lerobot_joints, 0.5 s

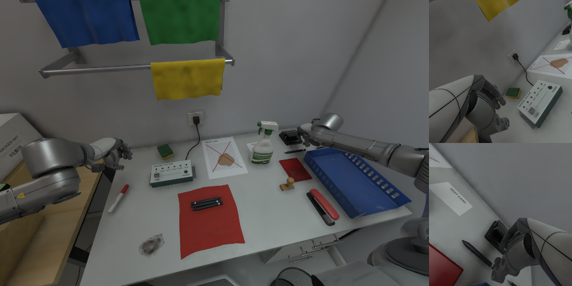R joints 34 74 -53 84 49 -39 31, 665 -621 821, -1 -23 -97, 100 -1 -1, 10, tips 17 32 122, 18 70 124, 7 47 80, -11 43 71. L joints 37 73 -50 136 33 -60 60, 573 237 963, 17 -6 -98, -93 33 -18, 26, tips 15 -29 134, 25 -72 135, 7 -72 135, -11 -72 131. Torso joints 707. Base. Head -11 43. Camera 136 -18 1411, 72 -14 -68, -20 -98 0
{"right_j1.pos": 33.6, "right_j2.pos": 74.4, "right_j3.pos": -53.1, "right_j4.pos": 83.5, "right_j5.pos": 48.8, "right_j6.pos": -39.1, "right_j7.pos": 30.7, "right_grip.pos": 10, "right_thumb_x.pos": 16.6, "right_thumb_y.pos": 31.5, "right_thumb_z.pos": 121.9, "right_index_x.pos": 17.9, "right_index_y.pos": 69.7, "right_index_z.pos": 123.7, "right_middle_x.pos": 7.0, "right_middle_y.pos": 46.6, "right_middle_z.pos": 80.2, "right_ring_x.pos": -10.7, "right_ring_y.pos": 43.4, "right_ring_z.pos": 71.4, "left_j1.pos": 37.4, "left_j2.pos": 72.7, "left_j3.pos": -49.6, "left_j4.pos": 136.4, "left_j5.pos": 33.3, "left_j6.pos": -60.1, "left_j7.pos": 60.1, "left_grip.pos": 26, "left_thumb_x.pos": 15.1, "left_thumb_y.pos": -29.3, "left_thumb_z.pos": 134.1, "left_index_x.pos": 25.0, "left_index_y.pos": -71.9, "left_index_z.pos": 135.2, "left_middle_x.pos": 6.8, "left_middle_y.pos": -72.1, "left_middle_z.pos": 135.1, "left_ring_x.pos": -11.2, "left_ring_y.pos": -72.2, "left_ring_z.pos": 131.3, "t1.pos": 707.1, "forward.pos": 0.0, "left.pos": 0.0, "turn_left.pos": 0.0, "pan.pos": -11.5, "tilt.pos": 42.9}

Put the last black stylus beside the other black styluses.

{"right_j1.pos": 33.5, "right_j2.pos": 66.8, "right_j3.pos": -54.3, "right_j4.pos": 72.6, "right_j5.pos": 46.7, "right_j6.pos": -34.1, "right_j7.pos": 27.7, "right_grip.pos": 10, "right_thumb_x.pos": 16.5, "right_thumb_y.pos": 31.5, "right_thumb_z.pos": 121.8, "right_index_x.pos": 17.8, "right_index_y.pos": 69.5, "right_index_z.pos": 123.6, "right_middle_x.pos": 7.2, "right_middle_y.pos": 46.8, "right_middle_z.pos": 80.0, "right_ring_x.pos": -10.7, "right_ring_y.pos": 43.4, "right_ring_z.pos": 71.0, "left_j1.pos": 37.3, "left_j2.pos": 72.7, "left_j3.pos": -49.5, "left_j4.pos": 136.4, "left_j5.pos": 33.2, "left_j6.pos": -60.0, "left_j7.pos": 60.1, "left_grip.pos": 26, "left_thumb_x.pos": 15.3, "left_thumb_y.pos": -28.7, "left_thumb_z.pos": 134.5, "left_index_x.pos": 25.2, "left_index_y.pos": -72.3, "left_index_z.pos": 135.3, "left_middle_x.pos": 6.8, "left_middle_y.pos": -72.2, "left_middle_z.pos": 135.1, "left_ring_x.pos": -11.2, "left_ring_y.pos": -72.5, "left_ring_z.pos": 131.0, "t1.pos": 707.2, "forward.pos": -0.1, "left.pos": 0.0, "turn_left.pos": 0.0, "pan.pos": -11.5, "tilt.pos": 42.9}
